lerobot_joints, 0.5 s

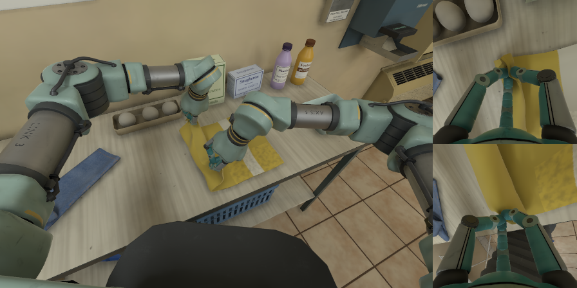R joints 80 22 -90 113 -128 80 10, 434 41 964, 8 39 -92, -50 -78 -37, 0, tips 0 -7 140, 9 -4 145, -7 -3 146. L joints 88 18 -100 77 -145 105 -16, 630 150 960, 26 29 -92, 72 -70 -2, 7, tips 0 19 143, 3 3 146, -11 1 146. Torso joints 422. Base. Head 5 50. Camera 104 7 1452, 64 6 -77, 9 -100 0
{"right_j1.pos": 80.4, "right_j2.pos": 22.5, "right_j3.pos": -90.1, "right_j4.pos": 113.3, "right_j5.pos": -127.8, "right_j6.pos": 79.8, "right_j7.pos": 10.4, "right_grip.pos": 0, "right_thumb_x.pos": 0.0, "right_thumb_y.pos": -6.8, "right_thumb_z.pos": 139.6, "right_index_x.pos": 8.9, "right_index_y.pos": -4.4, "right_index_z.pos": 145.2, "right_middle_x.pos": -7.2, "right_middle_y.pos": -2.8, "right_middle_z.pos": 146.5, "left_j1.pos": 88.1, "left_j2.pos": 17.9, "left_j3.pos": -99.6, "left_j4.pos": 77.0, "left_j5.pos": -144.9, "left_j6.pos": 105.3, "left_j7.pos": -15.7, "left_grip.pos": 5, "left_thumb_x.pos": 0.0, "left_thumb_y.pos": 18.7, "left_thumb_z.pos": 142.9, "left_index_x.pos": 3.3, "left_index_y.pos": 2.6, "left_index_z.pos": 145.8, "left_middle_x.pos": -11.1, "left_middle_y.pos": 1.3, "left_middle_z.pos": 145.7, "t1.pos": 421.7, "forward.pos": 0.0, "left.pos": 0.0, "turn_left.pos": 0.0, "pan.pos": 4.9, "tilt.pos": 50.0}

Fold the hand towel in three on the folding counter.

{"right_j1.pos": 77.7, "right_j2.pos": 22.6, "right_j3.pos": -87.4, "right_j4.pos": 113.2, "right_j5.pos": -130.6, "right_j6.pos": 83.3, "right_j7.pos": 25.9, "right_grip.pos": 24, "right_thumb_x.pos": 0.0, "right_thumb_y.pos": 6.2, "right_thumb_z.pos": 131.6, "right_index_x.pos": -28.5, "right_index_y.pos": -15.9, "right_index_z.pos": 113.7, "right_middle_x.pos": 30.4, "right_middle_y.pos": -17.4, "right_middle_z.pos": 112.1, "left_j1.pos": 87.2, "left_j2.pos": 17.2, "left_j3.pos": -98.7, "left_j4.pos": 75.8, "left_j5.pos": -146.1, "left_j6.pos": 105.8, "left_j7.pos": 2.3, "left_grip.pos": 21, "left_thumb_x.pos": 0.0, "left_thumb_y.pos": -1.7, "left_thumb_z.pos": 131.8, "left_index_x.pos": -30.8, "left_index_y.pos": 18.1, "left_index_z.pos": 111.5, "left_middle_x.pos": 27.2, "left_middle_y.pos": 15.7, "left_middle_z.pos": 113.6, "t1.pos": 423.1, "forward.pos": 0.0, "left.pos": 0.0, "turn_left.pos": 0.0, "pan.pos": 4.9, "tilt.pos": 50.0}
